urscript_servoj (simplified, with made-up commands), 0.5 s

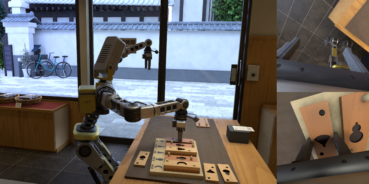R joints 78 72 -75 90 -94 94 37, 440 -428 888, 0 0 -100, -32 -95 0, 51. L joints -26 142 40 59 130 -113 7, 432 376 1220, 0 0 -100, 0 -100 0, 110. Torso joints 341. Base. Camera -35 -1646 1403, 19 96 -19, 98 -19 2
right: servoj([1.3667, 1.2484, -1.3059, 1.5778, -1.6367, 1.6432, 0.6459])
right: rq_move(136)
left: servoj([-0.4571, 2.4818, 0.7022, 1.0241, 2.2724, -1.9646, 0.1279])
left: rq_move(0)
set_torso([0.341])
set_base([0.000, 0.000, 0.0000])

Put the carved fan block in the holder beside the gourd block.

right: servoj([1.3672, 1.2476, -1.3063, 1.5773, -1.6385, 1.6440, 0.6452])
right: rq_move(101)
